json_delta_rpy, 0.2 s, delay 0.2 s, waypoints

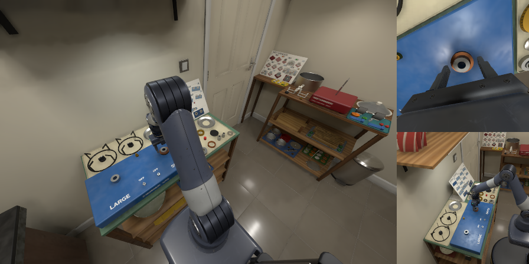R 513 -59 102, 0 0 -100, -9 -100 0, 68. Base. Camera 3 101 729, 54 -46 -71, -64 -76 0

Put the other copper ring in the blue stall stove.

{"arm": {"position": {"x": -7.5, "y": -20.1, "z": 20.5}, "rotation": {"roll": 0.2, "pitch": -0.1, "yaw": 0.2}}}
